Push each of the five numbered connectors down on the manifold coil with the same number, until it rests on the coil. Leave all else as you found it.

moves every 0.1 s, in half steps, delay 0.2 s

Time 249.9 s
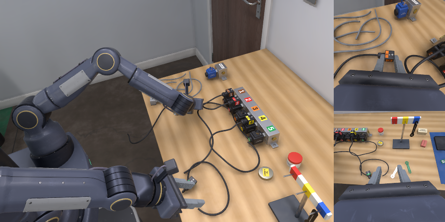C543 R496653328566571526537499407046e399564291 L502701468522566572596499471027e429615441

hold
L496500502
hold
hold
hold
L497502501499500502519
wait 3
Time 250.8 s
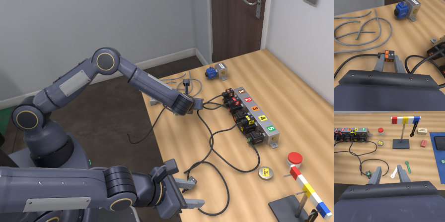C543 R496653328566571526537499407046e399564291 L502701468522566572596500471027e429615441

hold
hold
L497494501
L498488499
L496472495
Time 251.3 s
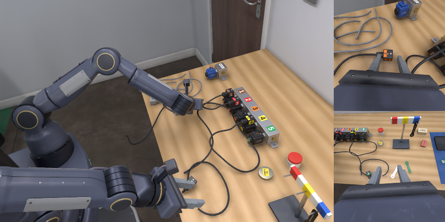C543 R496653328566571526537499407046e399564291 L502701468522566572596500471046e429615442

L495448490500502500500
L491432487496506507500
L485434486486516517500
L480450487477528528500
L478472486470540533500
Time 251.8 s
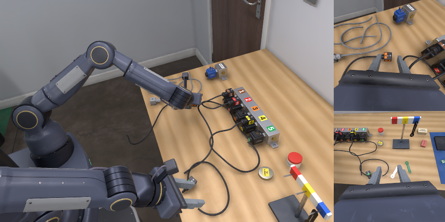C543 R496653328566571526537499407046e399564291 L501690465522568570595503468046e426609442

L482492484467548533500
L484500480465554530500
L490504479465558521500
L496502481466562512500
L501502484470566502500
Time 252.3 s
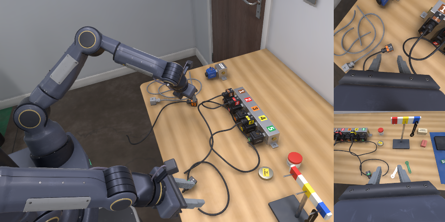C543 R496653328566571526537499407046e399564291 L497686461522589539572512432046e416601455

L508500491474568493500
L512498500479566482500
L515498510484566473500
L518496521492564464500
L518494531498558458500
